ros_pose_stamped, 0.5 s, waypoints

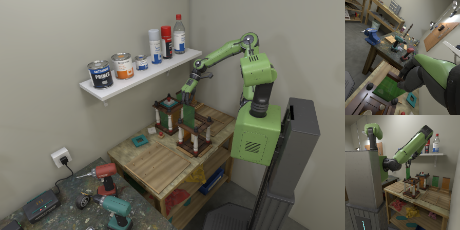R 428 -215 388, 5 9 -99, 35 93 10, 7, tips 16 36 124, 24 58 126, 7 58 125, -10 37 59. Base. Camera 81 793 1067, 34 -74 -58, -92 -38 -5
pose: {position: {x: 0.4279, y: -0.2151, z: 0.3875}, orientation: {x: 0.178, y: 0.983, z: 0.049, w: 0.015}}
gripper: {position: 0.0067}
thumb: {thumb_x: 0.0155, thumb_y: 0.0360, thumb_z: 0.1241}
index: {index_x: 0.0235, index_y: 0.0578, index_z: 0.1256}
middle: {middle_x: 0.0065, middle_y: 0.0576, middle_z: 0.1252}
ring: {ring_x: -0.0099, ring_y: 0.0373, ring_z: 0.0585}
base: {forward: 0.0000, left: 0.0000, turn_left: 0.000}

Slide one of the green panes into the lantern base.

pose: {position: {x: 0.4282, y: -0.2155, z: 0.2735}, orientation: {x: 0.178, y: 0.983, z: 0.050, w: 0.015}}
gripper: {position: 0.0000}
thumb: {thumb_x: 0.0173, thumb_y: 0.0545, thumb_z: 0.1165}
index: {index_x: 0.0218, index_y: 0.0482, index_z: 0.1222}
middle: {middle_x: 0.0052, middle_y: 0.0481, middle_z: 0.1209}
ring: {ring_x: -0.0099, ring_y: 0.0372, ring_z: 0.0585}
